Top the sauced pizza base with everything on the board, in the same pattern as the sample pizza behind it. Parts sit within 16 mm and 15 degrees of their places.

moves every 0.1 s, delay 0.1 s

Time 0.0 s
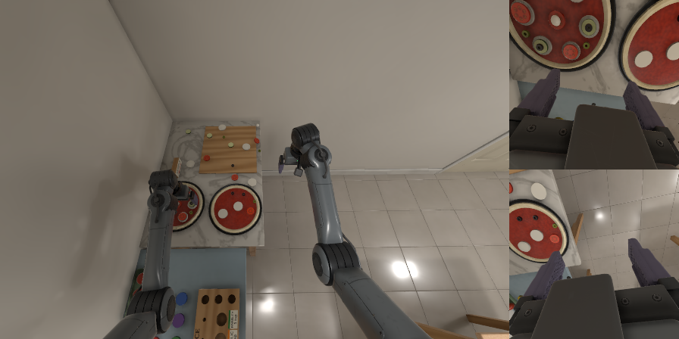C561 R540672343500600500600500502094e553636255 L424701318500600500600500502094e437651228 E499561

hold
B500499502
B501496506
B501492511
B502488517
B502485524
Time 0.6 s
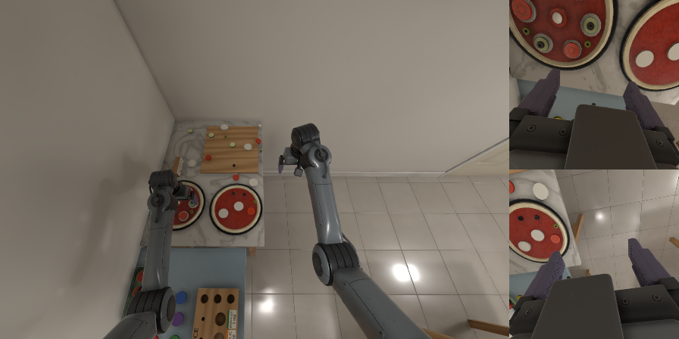C561 R540670347500600500600500504094e554634260 L424698320500600500600500504094e438648231 E499561

B503481529
B504478534
B505474540
B506471545
B506468550
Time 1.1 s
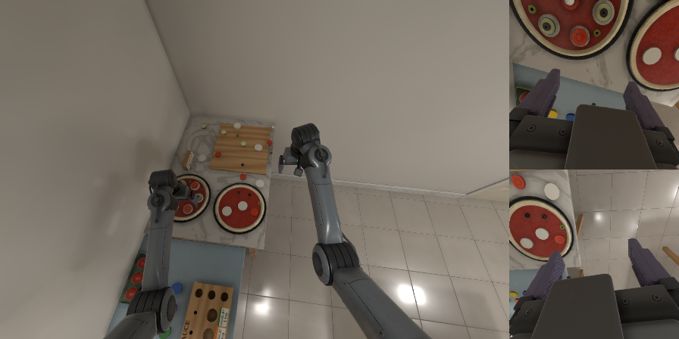C561 R535670348500600500600500507094e551634260 L420698317500600500600500507094e436649229 E499561

B507465554
B508462558
B508459563
B509457567
B509455570
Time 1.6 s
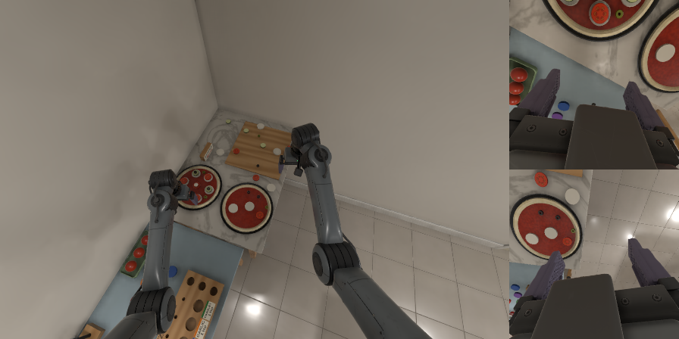C562 R534673344500600500600500507094e551636258 L419701313500600500600500507094e436651224 E499561

B510453572
B511451575
B511449578
B511448581
B512447582
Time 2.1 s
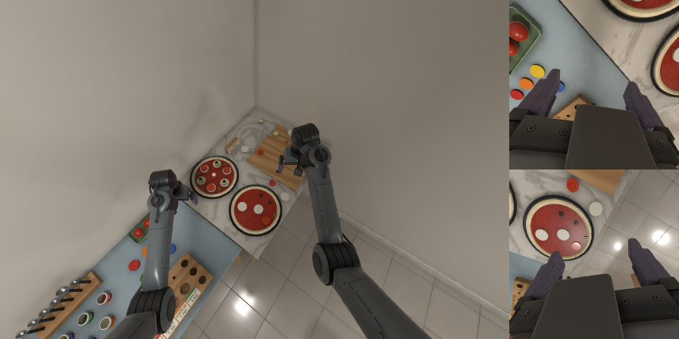C561 R535671344500600500600500507094e552635258 L421700313500600500600500507094e437650224 E499561

B512447583
B512446583
B512446583
B512446584
B512447584
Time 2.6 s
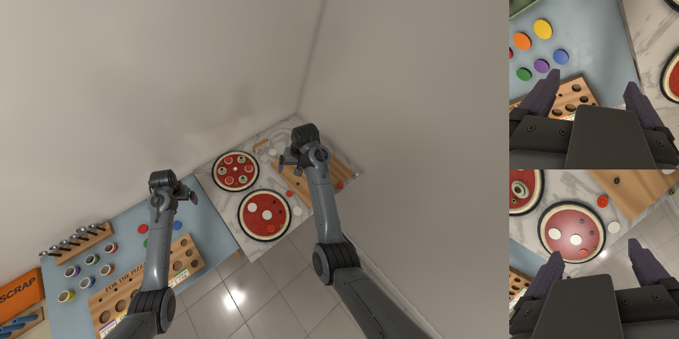C561 R533673348500600500600500507094e549636261 L418701316500600500600500507094e435651228 E499561

B512447583
B512447581
B511448579
B511450578
B511452575
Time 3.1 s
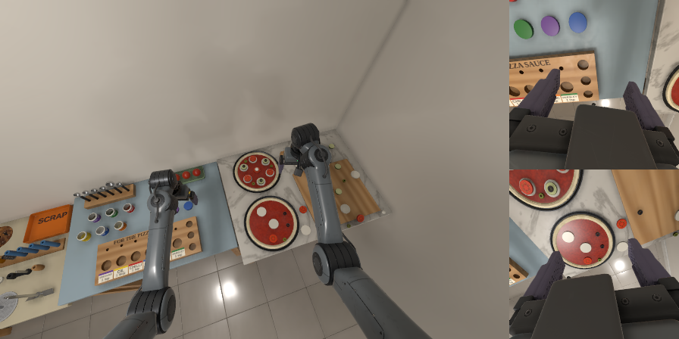C560 R532667352500600500600500507094e549631266 L417696321500600500600500507094e434646232 E499561

B510453573
B509455569
B509457566
B509460562
B508463558
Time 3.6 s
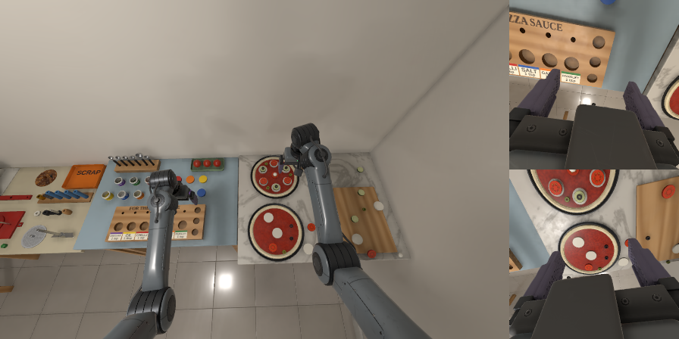C562 R536673344500600500600500507094e553637258 L422701313500600500600500507094e439651224 E499561

B506465553
B506468549
B505471544
B505475539
B504479534
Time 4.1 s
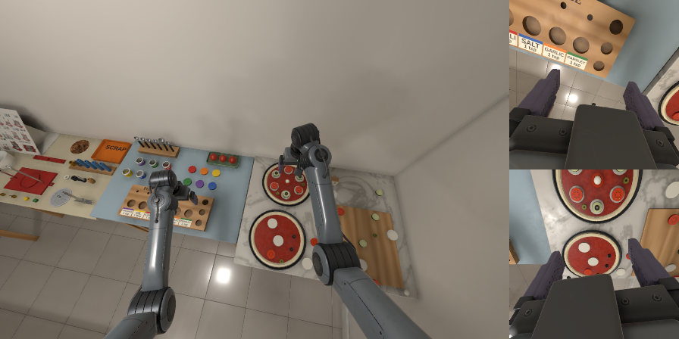C561 R539669341500600500600500505094e553633255 L423697313500600500600500505094e438647224 E499561

B503482528
B502485522
B502489517
B501493511
B500497505
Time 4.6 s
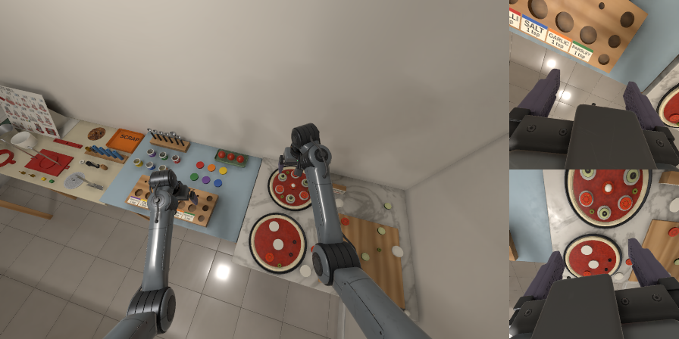C561 R538670344500600500600500502094e550634257 L422699320500600500600500502094e434649230 E499561

hold
hold
hold
hold
R500501500 L500501500
R500506500e500507500 L500506500e500507500
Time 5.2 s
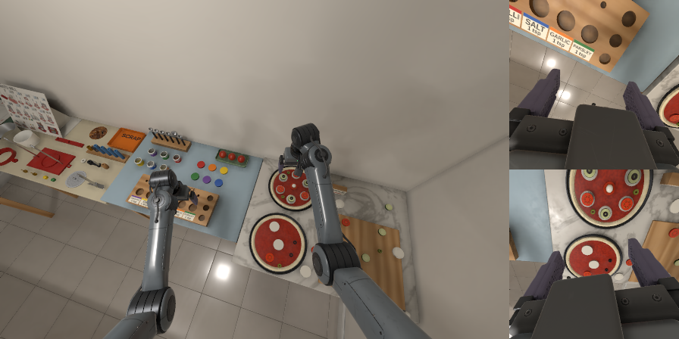C561 R539671344500600500600500501094e550634256 L422699320500600500600500501094e434649230 E499561

R500514500e500515500 L500514500e500515500
R500519499e500519500 L500519499e500519500
R500516500e500517500 L500516500e500517500
R500510500e500511500 L500510500e500511500
hold
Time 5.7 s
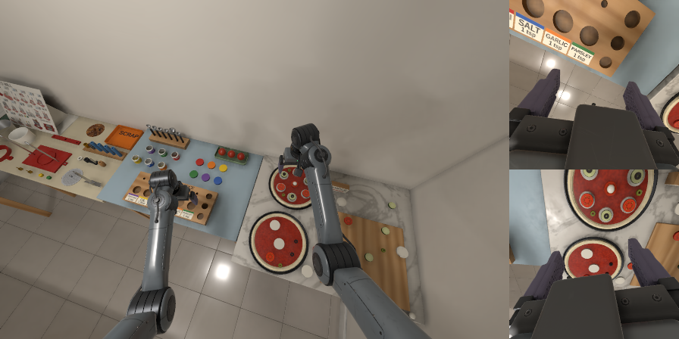C561 R540672342500600500600500501094e551636255 L423700319500600500600500501094e434650229 E499561

hold
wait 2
L500500500
E501506
E502520
E503531
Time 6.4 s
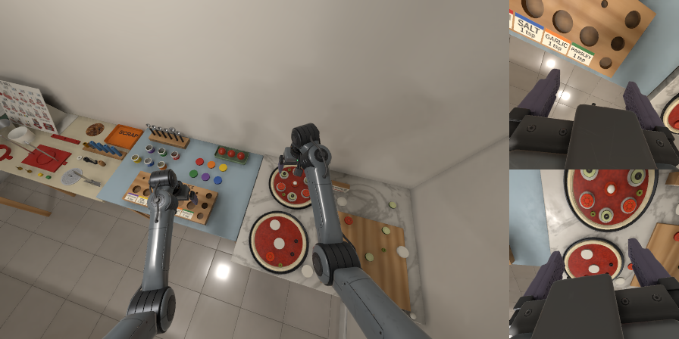C561 R540671342500600500600500501094e551635255 L423699319500600500600500501094e434649229 E499562

E503529
hold
hold
hold
hold
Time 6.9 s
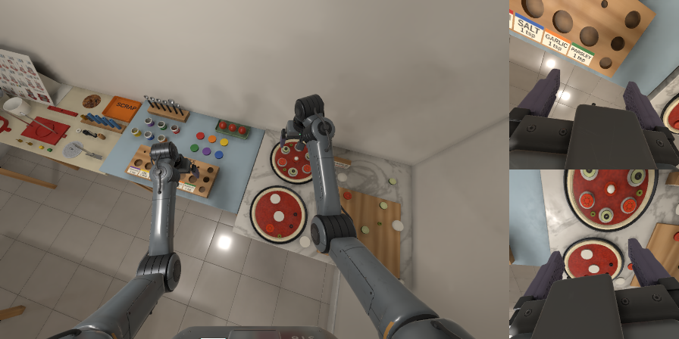C568 R546673348500600500600500499094e556637260 L429701326500600500600500499094e439651236 E500568

hold
hold
R500508499500500500465
R499517497500499500500
R496528490500498500500
R494535483500497500500
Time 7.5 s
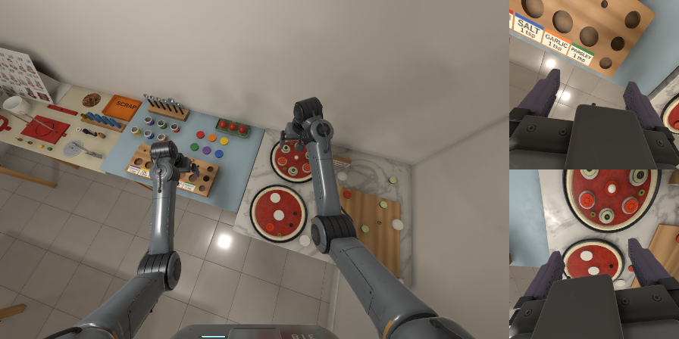C569 R545680346500600500600500501091e556639258 L429701326500600500600500499094e439651236 E500568

R491540476500497500500
R489540471500497500500
R488540467500497500500
R488539466500497500500
R487539466500497500500
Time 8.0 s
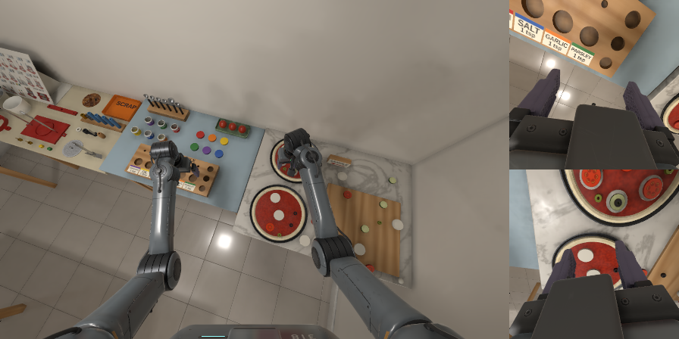C569 R539702330500600500600500507059e558648242 L429701326500600500600500499094e439651236 E500568

R487538466500497500500
R488537465500497501500
R488536466500497501500
R489534471500497500500
R492530478500498500500
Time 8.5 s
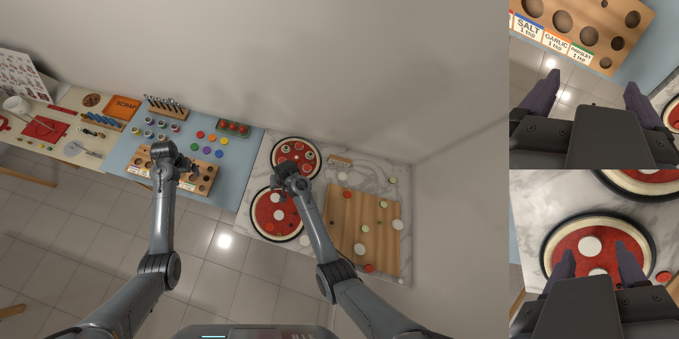C569 R531724310500600500599500513059e561653228 L429701326500600500600500499094e439651236 E500568

R495523486500499500500
R497517492500499500500
R498508497
R500502499
hold
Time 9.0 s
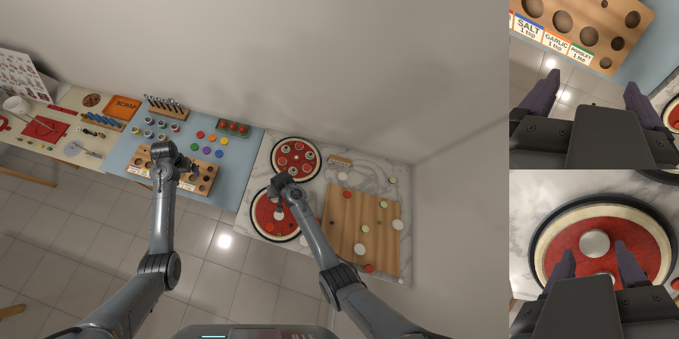C569 R531730307500600500599500514059e563653226 L429701326500600500600500499094e439651236 E500568

hold
R500507500
R500513500
R500514500
R500512500501500500490
R500508500
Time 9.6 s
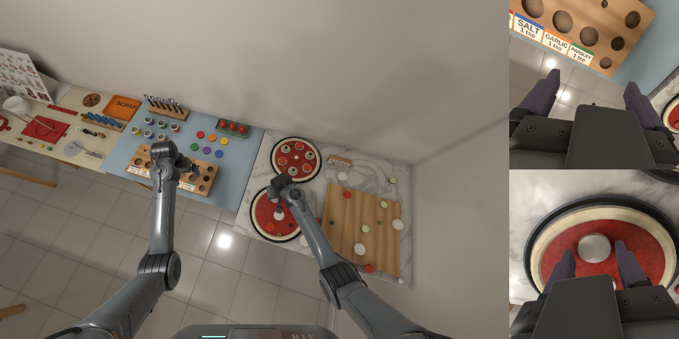C569 R530735307500600500599500514059e563653228 L429701326500600500600500499094e439651236 E500568

R500505500
R500502501
hold
hold
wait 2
R500495499
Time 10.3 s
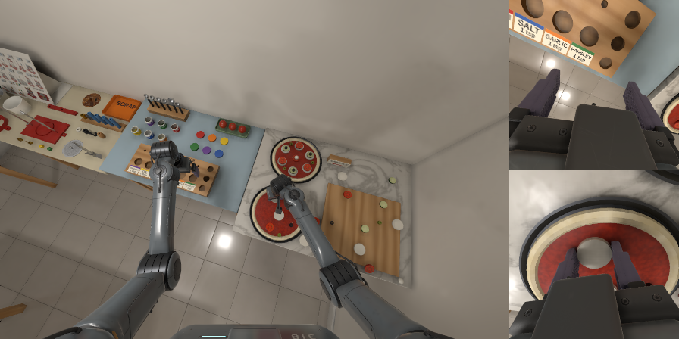C569 R530737307500600500599500514049e563653228 L429701326500600500600500499094e439651236 E500568

R498488499500499500500
R492484497500495500500
R485483495499490501500
R480490493499488500500
R479497492500488500500
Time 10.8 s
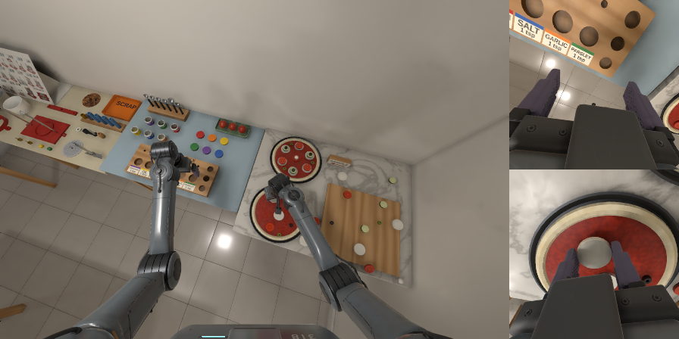C569 R525730305500600500597500526049e562653226 L429701326500600500600500499094e439651236 E500568

R485503494500491500500
R491507497500495500500
R497506500
R499502500
hold
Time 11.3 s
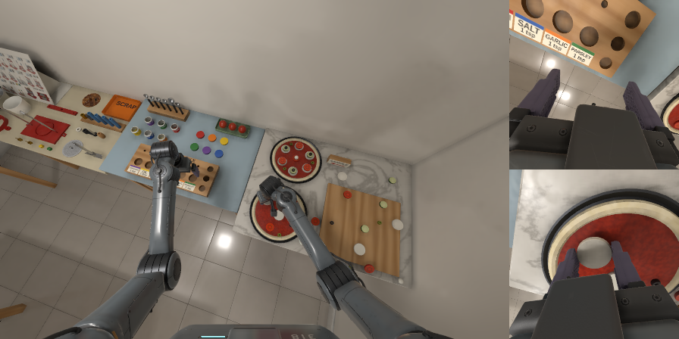C569 R520732304500600500594500535049e561653227 L429701326500600500600500499094e439651236 E500568

hold
R500507500
R500513500500501500500
R500512500
R499508500500500500505
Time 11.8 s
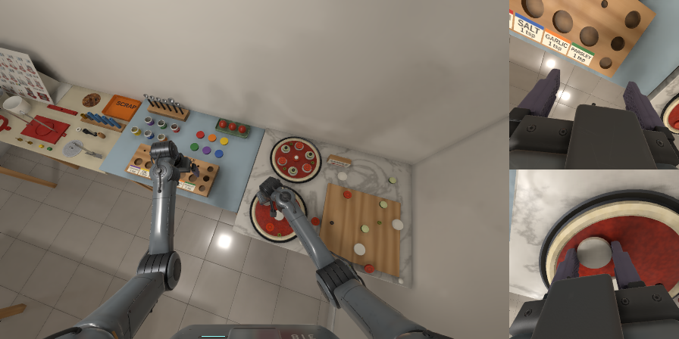C569 R520736304500600500594500534049e561653229 L429701326500600500600500499094e439651236 E500568

hold
hold
hold
hold
hold
R502492500500501500500
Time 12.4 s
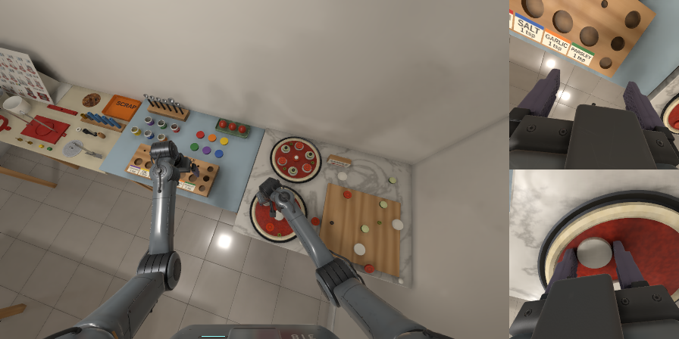C569 R520736303500600500594500534054e561653229 L429701326500600500600500499094e439651236 E500568

R505483499500502500491
R519481494500505500500
R535482489500510500500
R546486486499513500500
R551489485499513500500
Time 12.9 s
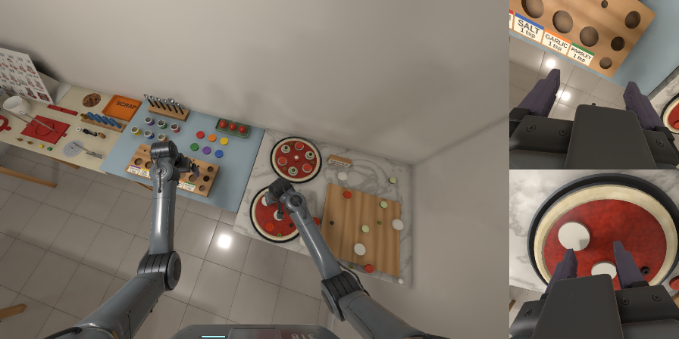C569 R533727299499600500598501521046e565655217 L429701326500600500600500499094e439651236 E500568

R553492485500513500500
R553495484500514499500
R552496485500514499500
R552496485500514500500
R553497484500514500500
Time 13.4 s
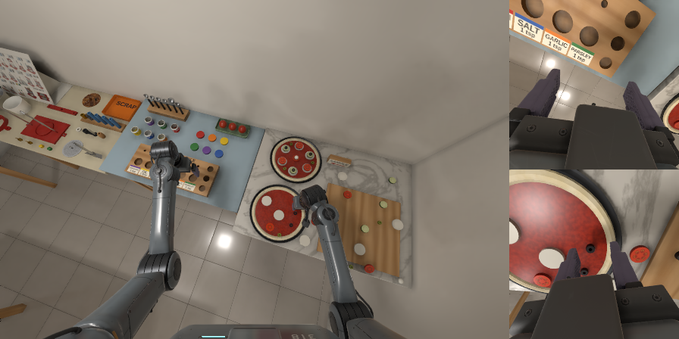C569 R562724291499600500600501495045e566655202 L429701326500600500600500499094e439651236 E500568

R553498484499513499500
R553498485499513499500
R553499486500514499500
R553500485500514499500
R553501484500514500500
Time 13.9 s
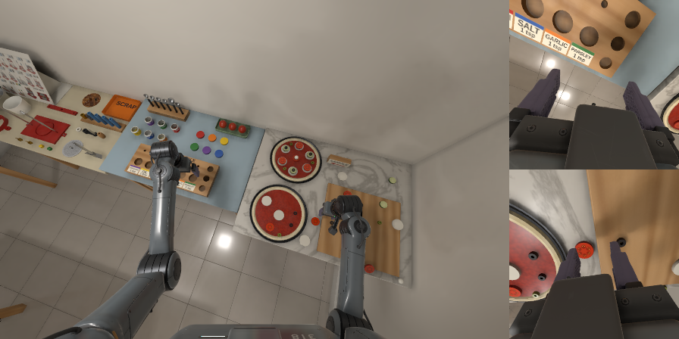C569 R592723282500600500595500469045e563655198 L429701326500600500600500499094e439651236 E500568

R553501485500514500500
R552502485500514499500
R553503485500513499500
R552505485500513499500
R547506487500512499500
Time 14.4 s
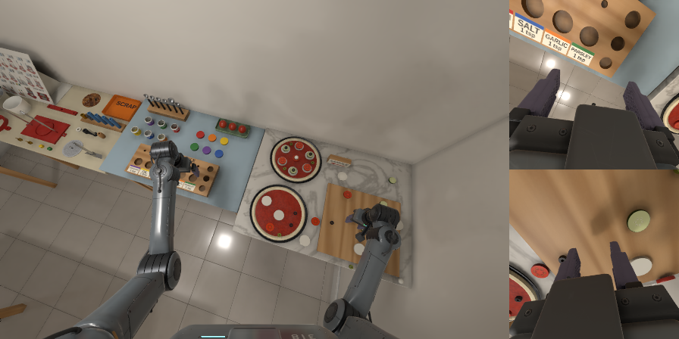C569 R621725273500600500584500445045e565656204 L429701326500600500600500499094e439651236 E500568

R539507489500510500500
R527508492500507500500
R517509495500504499500e514499502
R508506497499502499500e510499499
Re504500499
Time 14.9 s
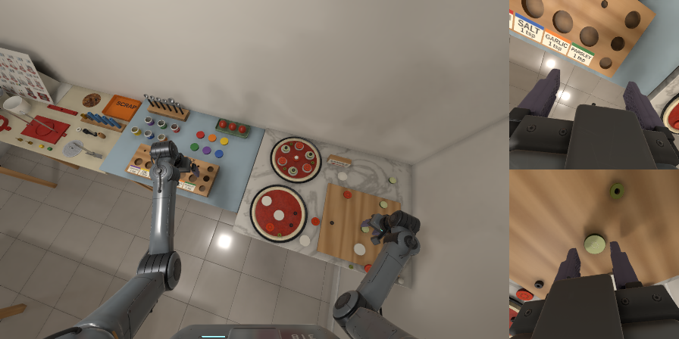C569 R635729269500600499577500436045e572655208 L429701326500600500600500499094e439651236 E500568

hold
hold
R499507499501500500500
R498513499
R498514499
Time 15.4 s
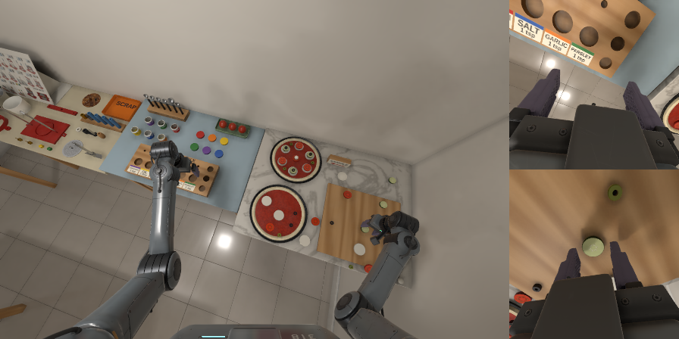C568 R634732269500600500577500436045e572655207 L429701326500600500600500499094e439651236 E500568

R500512500500500500489
R500508500
R500505500
hold
hold
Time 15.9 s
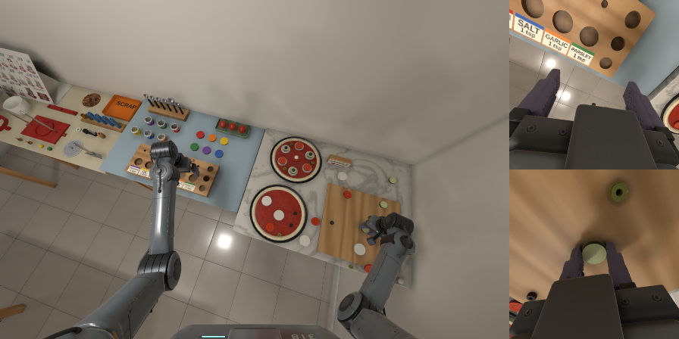C569 R634736269500600500577500436034e574655207 L429701326500600500600500499094e439651236 E500568

hold
R497492501
R491485503
R478484507
R466485510
R474491507
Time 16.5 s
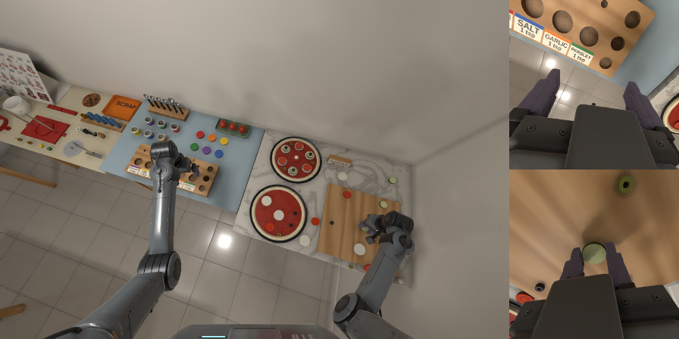C569 R627730271500600500577500436034e568656205 L429701326500600500600500499094e439651236 E500568

R491498502
hold
hold
hold
hold
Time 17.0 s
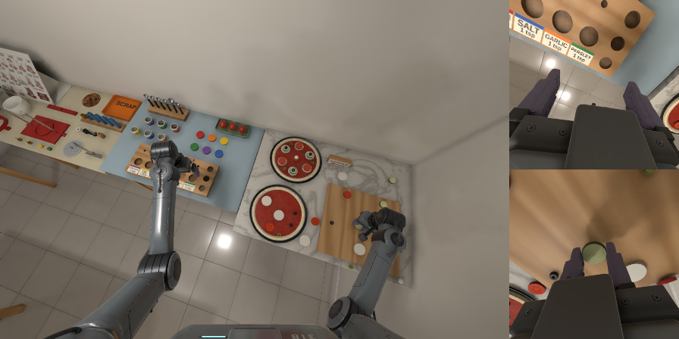C569 R623728272500600500577500436034e567656204 L429701326500600500600500499094e439651236 E500568

R497492501
R492485502
R478484506
R463487511
R453491513
